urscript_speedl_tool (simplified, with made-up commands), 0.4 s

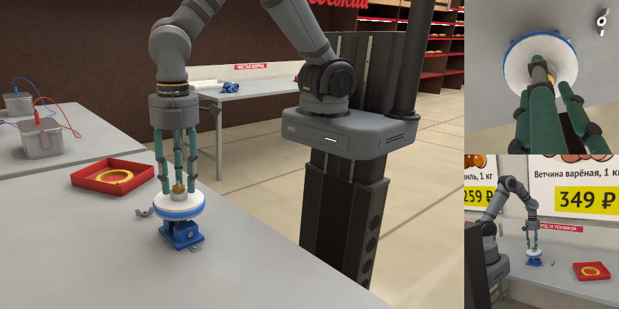R -117 309 657, 0 100 0, -92 0 39, 46. Base. Camera 444, 0 34 94, 100 -1 0

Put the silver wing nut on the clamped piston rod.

speedl(in_tool([-0.011, 0.039, -0.076, 0.00, 0.00, -0.04]), a=5)
rq_move(143)
set_base([0.000, 0.000, 0.000])
